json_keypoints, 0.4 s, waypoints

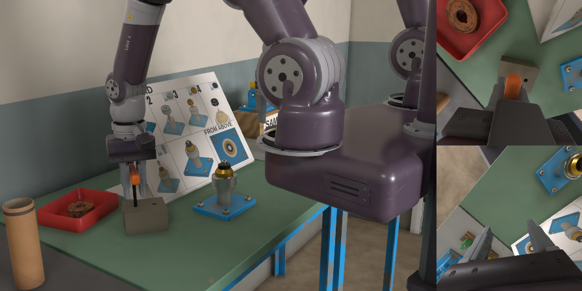R 407 -145 183, -2 0 -100, 34 94 -1, 70. L 433 268 86, 0 0 -100, -40 -91 1, 22. Base. Camera -374 733 456, 72 -63 -29, -66 -75 -2
{"right": {"points": [408.5, -144.7, 303.4, 391.3, -187.6, 183.8, 421.7, -102.8, 183.0]}, "left": {"points": [433.4, 268.2, 205.7, 424.8, 248.6, 85.9, 441.6, 286.6, 85.6]}, "base": [0.0, 0.0, 0.000]}

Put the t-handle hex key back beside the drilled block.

{"right": {"points": [408.5, -144.7, 303.4, 391.4, -187.5, 183.8, 421.8, -102.7, 183.0]}, "left": {"points": [433.2, 266.9, 205.8, 419.4, 236.3, 85.8, 446.7, 298.1, 85.9]}, "base": [0.1, 0.0, 0.000]}
